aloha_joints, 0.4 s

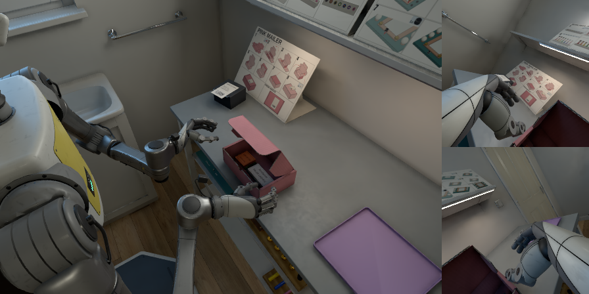R joints 5 27 -52 116 -57 -76 153, 542 -153 938, 88 33 -33, 39 -91 12, 43, tips 14 21 134, 24 81 135, 6 81 135, -12 81 132. L joints 9 30 -57 116 -54 -82 156, 546 151 942, 88 -33 -34, -39 -91 -12, 44, tips 14 -21 134, 25 -81 135, 6 -81 135, -11 -82 131. Torso joints 772. Base. Camera 212 -546 1637, 32 63 -71, 86 -51 -7
[0.165, 0.525, -0.998, 2.028, -0.945, -1.431, 2.724, 0.42, 0.014, -0.021, 0.134, 0.025, -0.081, 0.135, 0.006, -0.081, 0.135, -0.011, -0.082, 0.131, 0.082, 0.467, -0.913, 2.017, -0.999, -1.335, 2.672, 0.42, 0.014, 0.021, 0.134, 0.024, 0.081, 0.135, 0.006, 0.081, 0.135, -0.012, 0.081, 0.132, 0.772, 0.000, 0.000, 0.000]

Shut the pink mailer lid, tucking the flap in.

[0.210, 0.702, -0.970, 2.229, -0.692, -1.439, 2.479, 0.67, 0.011, -0.008, 0.134, 0.025, -0.094, 0.135, 0.006, -0.094, 0.135, -0.011, -0.094, 0.131, 0.102, 0.735, -0.862, 2.150, -0.740, -1.175, 2.551, 0.67, 0.011, 0.008, 0.134, 0.024, 0.093, 0.135, 0.007, 0.093, 0.135, -0.012, 0.095, 0.132, 0.772, 0.000, 0.000, 0.000]
